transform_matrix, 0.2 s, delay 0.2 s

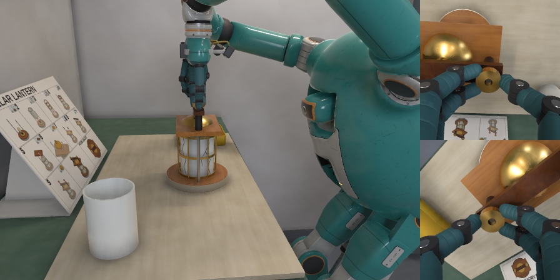R 482 -72 246, 0 -1 -100, 61 79 -1, 17, tips 0 -17 145, 12 18 146, -12 17 145. L 487 68 246, 0 0 -100, 3 100 0, 17, tips 0 18 145, 12 -17 147, -12 -16 146. Base. Camera 549 830 403, -11 -94 -31, -99 11 1
right matrix: -0.792 0.610 -0.001 0.482 0.610 0.792 -0.008 -0.072 -0.004 -0.007 -1.000 0.246; gripper: 0.017; thumb: 0.000 -0.017 0.145; index: 0.012 0.018 0.146; middle: -0.012 0.017 0.145
left matrix: -1.000 0.025 -0.002 0.487 0.025 1.000 -0.002 0.068 0.002 -0.002 -1.000 0.246; gripper: 0.017; thumb: 0.000 0.018 0.145; index: 0.012 -0.017 0.147; middle: -0.012 -0.016 0.146
base: 0.000 0.000 0.000

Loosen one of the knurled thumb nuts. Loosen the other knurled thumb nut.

right matrix: -0.793 0.609 -0.002 0.482 0.609 0.793 -0.006 -0.069 -0.003 -0.006 -1.000 0.249; gripper: 0.004; thumb: 0.000 -0.010 0.143; index: 0.012 0.013 0.145; middle: -0.012 0.013 0.144
left matrix: -1.000 0.026 -0.002 0.487 0.026 1.000 -0.002 0.067 0.002 -0.002 -1.000 0.248; gripper: 0.004; thumb: 0.000 0.011 0.143; index: 0.012 -0.011 0.146; middle: -0.012 -0.011 0.145
